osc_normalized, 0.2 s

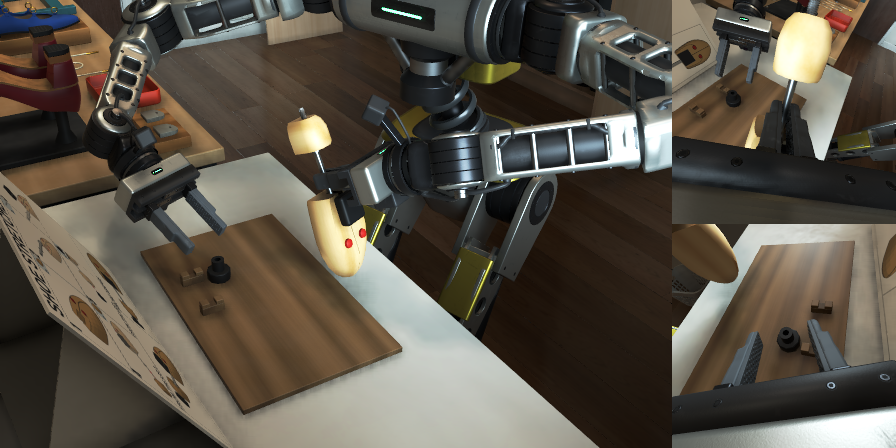R 471 -64 832, -6 86 -51, 100 7 0, 52. L 360 73 925, 8 -91 -41, -100 -8 0, 7. Base. Camera 1029 693 1418, -63 -57 -53, -67 74 0

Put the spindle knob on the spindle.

[-0.008, 0.057, -0.117, 0.000, 0.000, 0.000, 0.06, 0.000, 0.000, 0.000, 0.000, 0.000, 0.000, 0.99, 0.000, 0.000, 0.000]
